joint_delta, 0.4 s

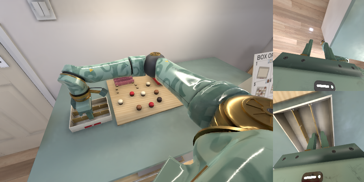R joints 98 31 -87 95 -131 108 -35, 546 -128 827, 1 1 -100, -90 43 0, 16. L joints 95 39 -70 97 131 -131 -103, 551 201 899, 0 -1 -100, -45 -89 1, 38. Torso joints 199. Base. Head -46 42. Camera 188 -61 1239, 51 -54 -67, -72 -69 0

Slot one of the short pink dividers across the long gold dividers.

R537508502503521531479500 B500500500 E501500
